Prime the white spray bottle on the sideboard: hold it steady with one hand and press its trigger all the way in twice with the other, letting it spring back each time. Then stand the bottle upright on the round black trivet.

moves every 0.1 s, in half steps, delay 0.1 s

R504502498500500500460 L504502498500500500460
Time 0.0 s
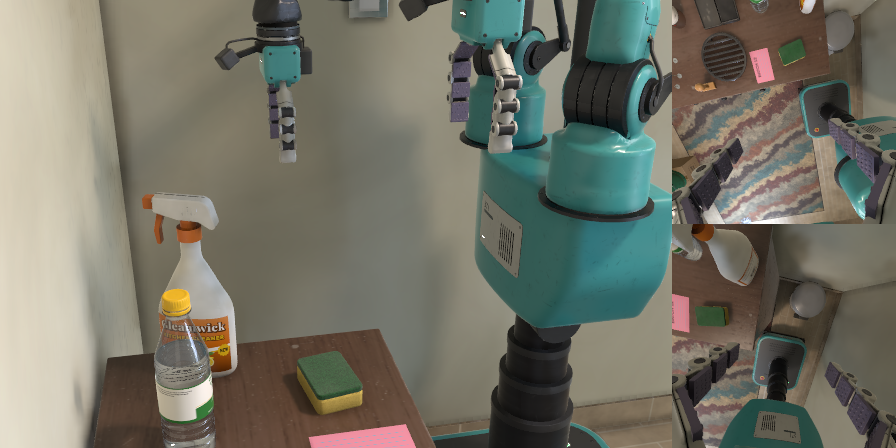C524 R477588519500600500480500598116e554486576 L538562451500600500480500598116e610480524

R502502496498500500460 L496504498500500500460
R499502494494502501460 L484506501500502502460
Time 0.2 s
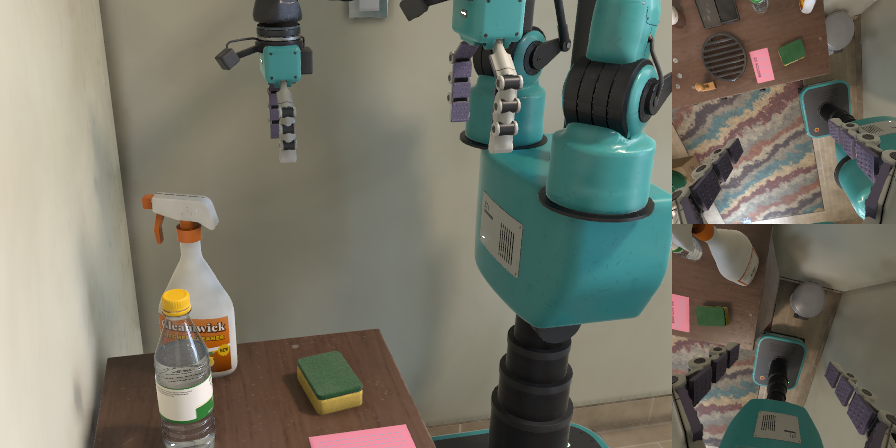C524 R477588519500600500480500598116e554486576 L539562451500600500480500598115e610480524

R495502492486504499500 L465508507500504504460
R491504489478506498460 L447512513501506506473
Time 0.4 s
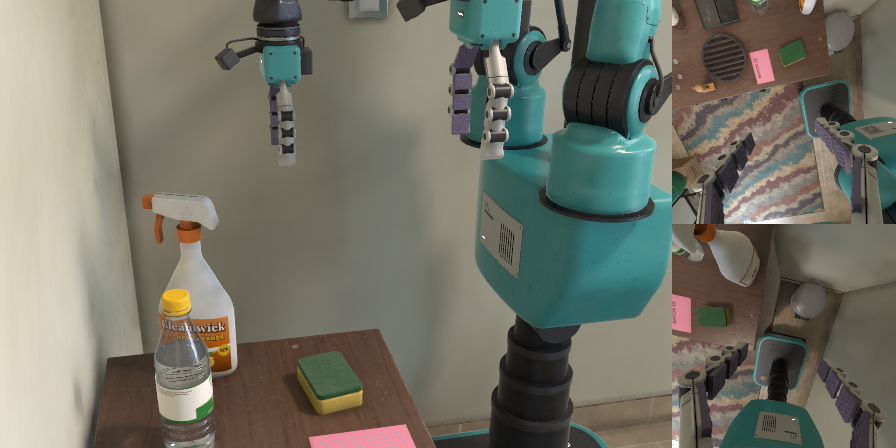C524 R477588518500600497481503598076e554485577 L536563452499600500481500598073e610479523

R489504485470506499460 L427514517501508506500
R486506479464508497460 L409518520501508508500
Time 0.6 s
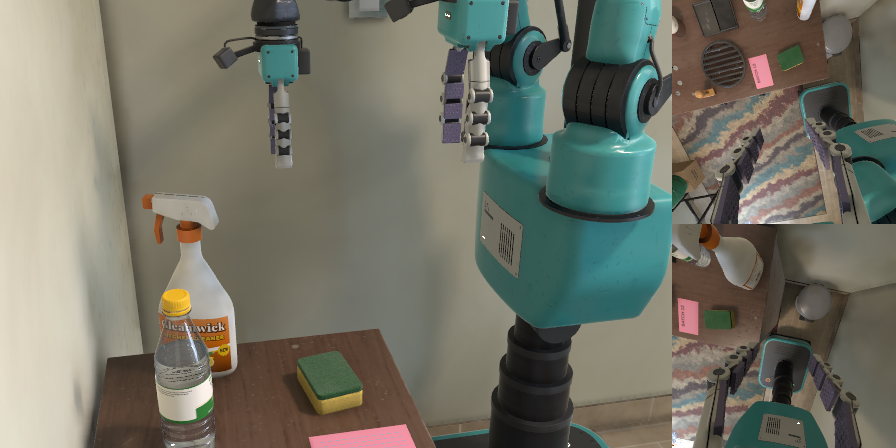C524 R476588517501599490482510598058e554485578 L531564453498600500483500598064e609479521

R484506477458510498460 L394520524499510510500
R482506476454510498465 L384522529499512512500
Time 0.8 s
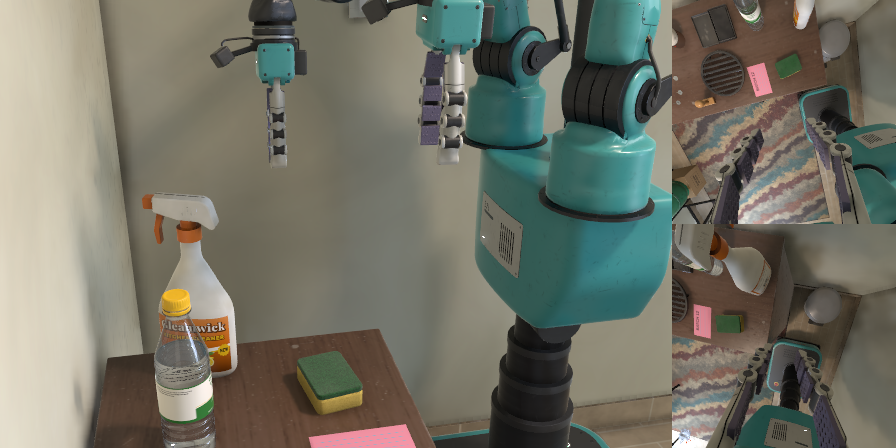C524 R474588516501598480485520597020e554485579 L523565455496600500485500599064e606479517

R480506476452510498500 L378522531499512514500
R480506476452512498500 L374522531501512514500
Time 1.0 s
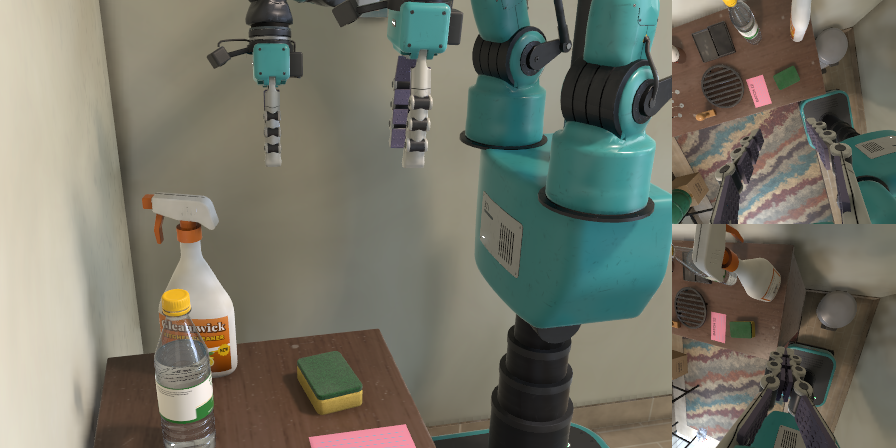C524 R473589514501595470487530595000e554485580 L516566457494600499488500599064e604478516

R480506476452512498500 L374522531501512514500
R480506476451512496500 L372524530501514512500
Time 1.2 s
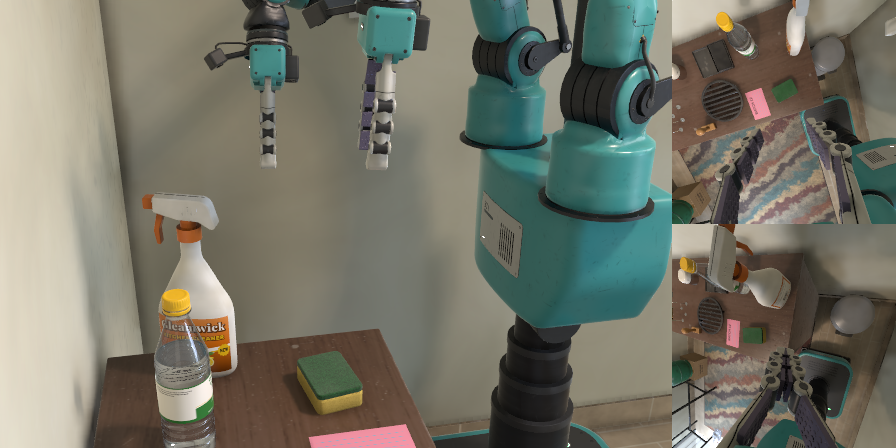C524 R471589513500591458490542590000e553485582 L507568459491600500491499600064e600478512

R480504476451510496500 L372524530499514514500
R480504476451510496500 L372524532499514514500
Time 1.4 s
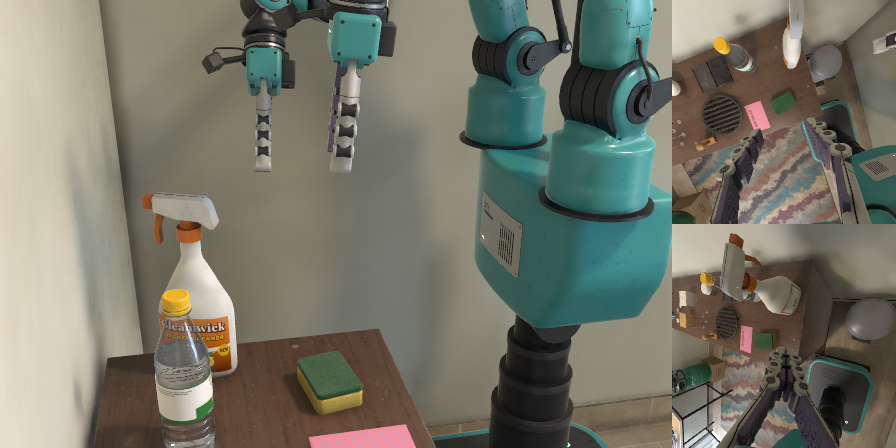C524 R470590511499585447493553584000e551485582 L496569462488599500494499600064e595478509

R482504476452510498500 L372522532499512514500
R480504476452512498500 L374522531501512514500
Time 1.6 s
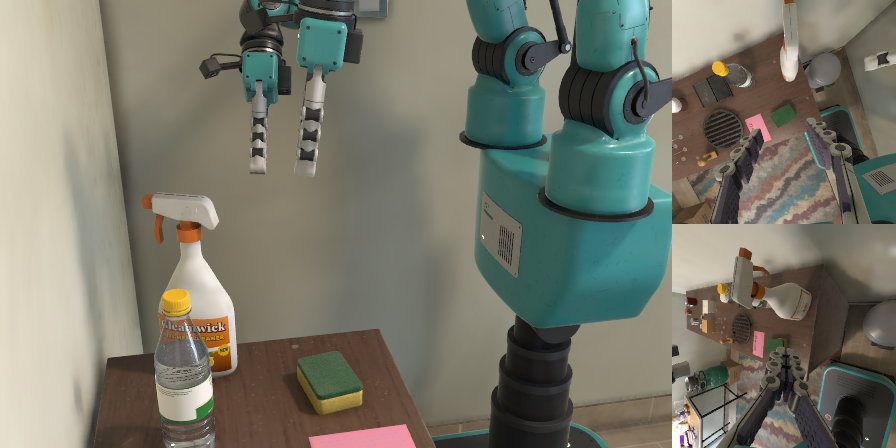C524 R468590509499577436496564577000e549486583 L486571464485599500498500600064e589479506

R480504478452512498500 L376522529501512512500
R480504478454512498500 L382522529501512512500
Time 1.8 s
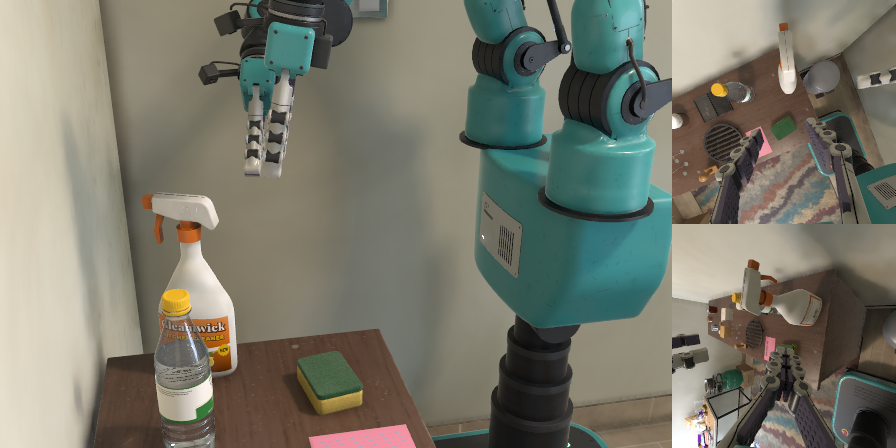C524 R466590507497568427498573568000e546487583 L477573467482598501501500600064e583480504

R482504480458510498500 L394520526499512512500
R486502483464508497500 L408516522499510510500
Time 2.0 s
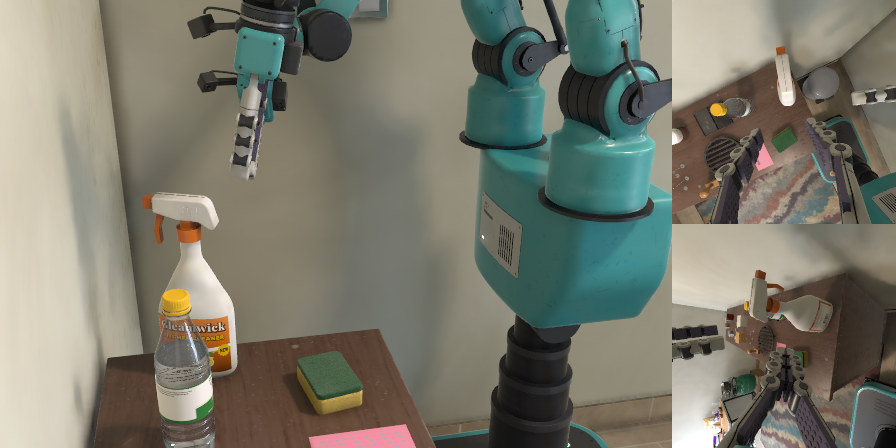C524 R464590505494556417501583556000e540490582 L465575470478598502505500600064e574482502

R491502487470506499500 L429512516499508508500
R493502489478504498500 L447510511501506508500
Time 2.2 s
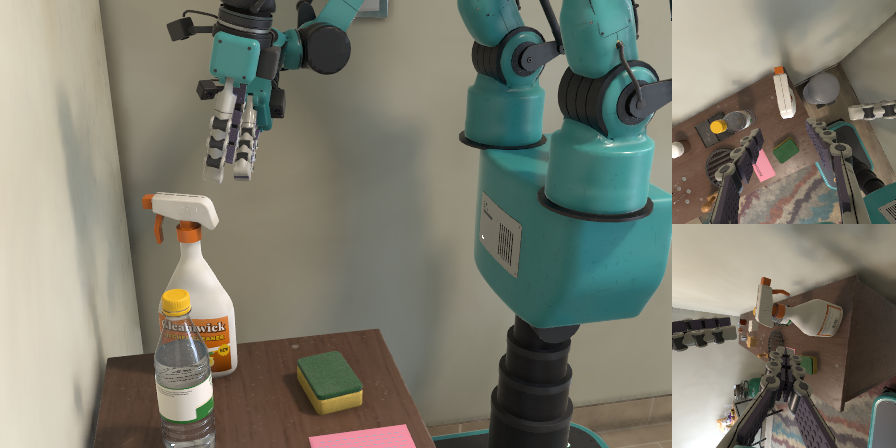C524 R463590504493548413503588548000e537492582 L458576472476597502508500600064e570484501

R497502492484504499500 L466508507
R499502494
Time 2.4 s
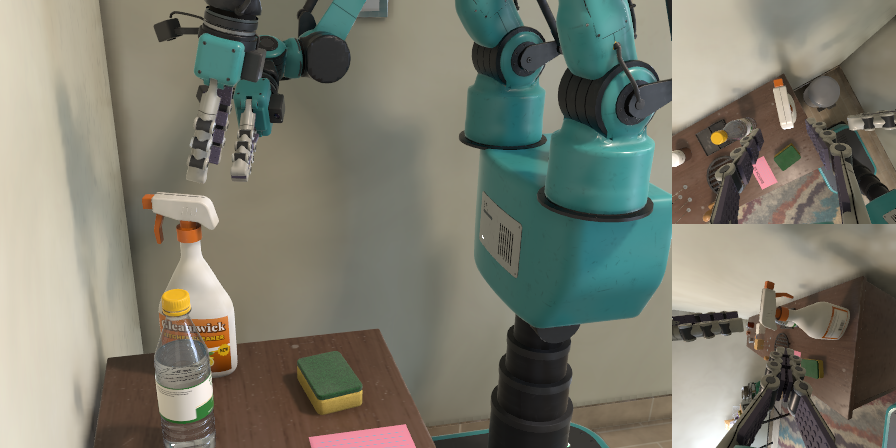C524 R462590504492544410504590544000e534494581 L455576473475597502509500600064e568485500

hold
R502502498500500500500
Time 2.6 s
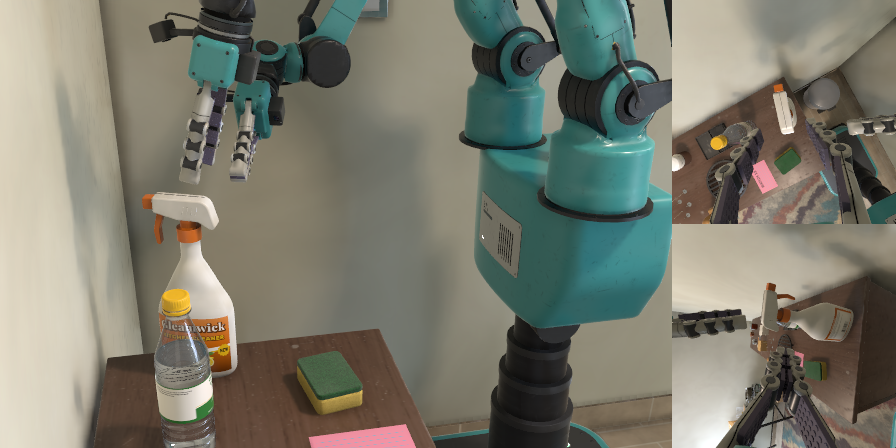C524 R462590504491542410504591542000e534494581 L454577473474597502509500600064e567485500

R502502498
hold
